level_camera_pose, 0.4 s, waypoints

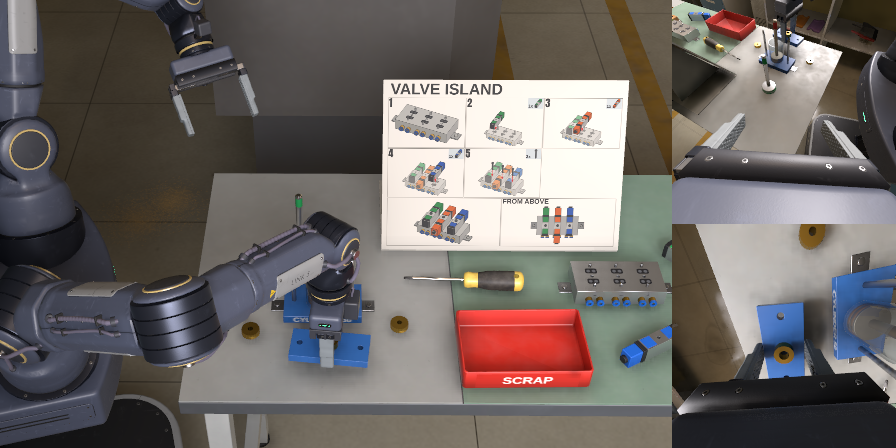R -15 1191 1011, 0 100 0, 11 0 99, 56. L -207 1058 1420, 35 65 -67, -91 6 -41, 110. Base. Camera 2037, 0 68 73, 100 0 0
R496798503500600500511500599056 L448765605535565433409506459110 B500500500

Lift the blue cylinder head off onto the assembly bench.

R496804503500600500512500599072
